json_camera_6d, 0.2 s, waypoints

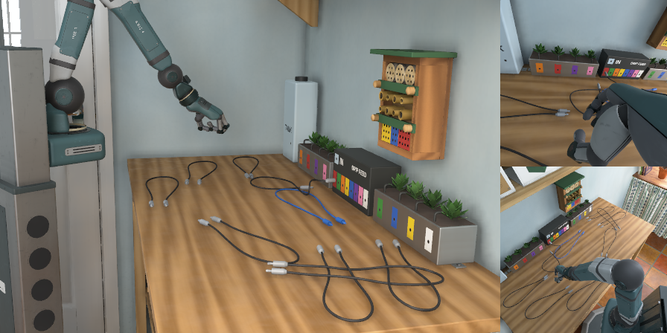R -120 -106 1907, 4 76 64, 95 17 -27, 11, tips 18 29 106, 18 65 107, 6 44 74. Base. Camera 479, 2 -97 -22
{"arm": {"position": [-0.120, -0.106, 1.907], "rotation": [0.316, -0.623, 0.716, 0.948, 0.172, -0.268], "gripper": 0.011, "thumb": [0.018, 0.029, 0.106], "index": [0.018, 0.065, 0.107], "middle": [0.006, 0.044, 0.074]}, "base": [0.000, 0.000, 0.000]}

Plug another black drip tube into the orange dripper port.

{"arm": {"position": [-0.106, -0.091, 1.917], "rotation": [0.288, -0.570, 0.769, 0.957, 0.202, -0.208], "gripper": 0.032, "thumb": [0.015, 0.012, 0.115], "index": [0.015, 0.086, 0.119], "middle": [0.006, 0.044, 0.075]}, "base": [0.000, 0.000, 0.000]}
